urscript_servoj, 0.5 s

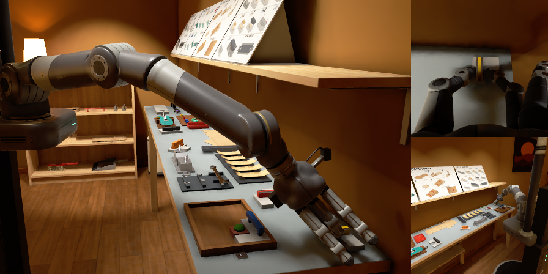R joints 36 75 5 40 22 45 13, 866 -410 36, 64 5 -77, 13 -99 4, 19, tips 0 -23 176, 30 121 160, 0 20 178, -30 125 157. Torso joints 723. Base. Camera 552 -1150 419, 5 97 -24, 100 -5 1
servoj([0.6233, 1.3037, 0.0852, 0.6911, 0.3753, 0.7835, 0.2285])
rq_move(222)
set_thumb([0.000, -0.023, 0.176])
set_index([0.030, 0.121, 0.160])
set_middle([0.000, 0.020, 0.178])
set_ring([-0.030, 0.125, 0.157])
set_torso([0.723])
set_base([0.000, 0.000, 0.0000])

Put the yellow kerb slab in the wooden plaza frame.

servoj([0.6234, 1.3067, 0.0853, 0.6883, 0.3760, 0.7821, 0.2287])
rq_move(255)
set_thumb([0.000, -0.011, 0.173])
set_index([0.030, 0.123, 0.158])
set_middle([0.000, 0.003, 0.172])
set_ring([-0.030, 0.121, 0.160])
set_base([0.000, 0.000, 0.0002])
